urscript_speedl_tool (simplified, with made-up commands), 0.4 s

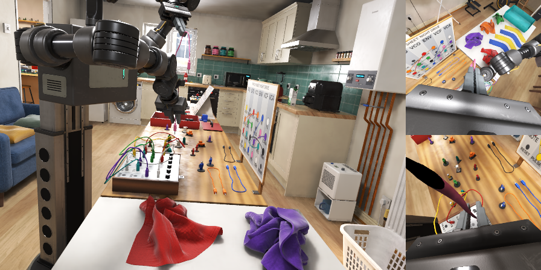R -88 210 1088, 16 73 66, 97 0 -24, 14. L -84 -122 1059, 42 71 -57, -81 0 -59, 2. Base. Camera 1215, 2 23 97, 100 -10 0

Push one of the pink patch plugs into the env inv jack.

right: speedl(in_tool([-0.020, 0.001, 0.019, -0.01, -0.44, -0.02]), a=5)
right: rq_move(200)
left: speedl(in_tool([0.000, 0.000, 0.000, 0.00, 0.00, 0.00]), a=5)
left: rq_move(255)
set_base([0.000, 0.000, 0.000])
